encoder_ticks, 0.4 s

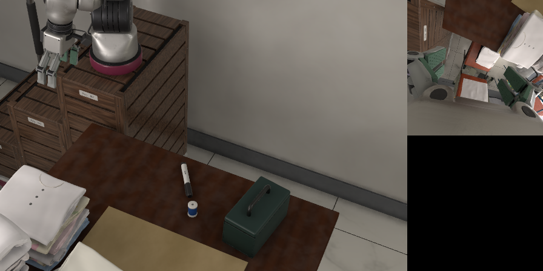R joints 65 -4 122 -10 59 -66, 326 -469 341, -12 -10 -99, 12 -99 9, 112. Camera 1234 -1533 1419, -29 66 -70, 90 43 3
2786,2007,3440,1931,2721,1295,112

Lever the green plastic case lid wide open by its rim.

2547,2020,3519,1763,2681,1541,112
